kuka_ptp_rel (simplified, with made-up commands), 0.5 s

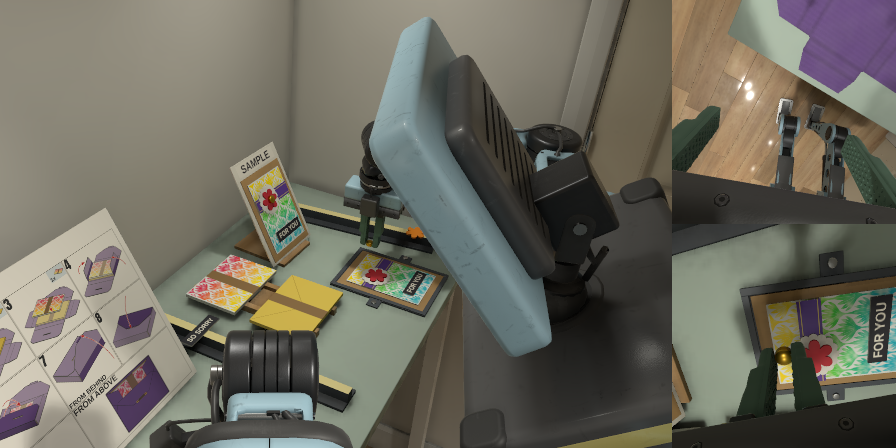R joints 114 100 -81 114 -89 90 116, 353 -543 72, 1 -1 -100, -98 21 -1, 14. L joints 145 51 -87 126 115 -98 77, 382 202 208, 0 0 -100, 0 -100 0, 110. Torso joints 335. Base. Camera 299 577 795, 9 -84 -53, -99 -15 6

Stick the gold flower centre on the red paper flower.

R: PTP_REL {A1 -2.67, A2 1.80, A3 -1.98, A4 8.07, A5 -1.83, A6 -4.45, A7 6.33}
R: GRIP(11.5)
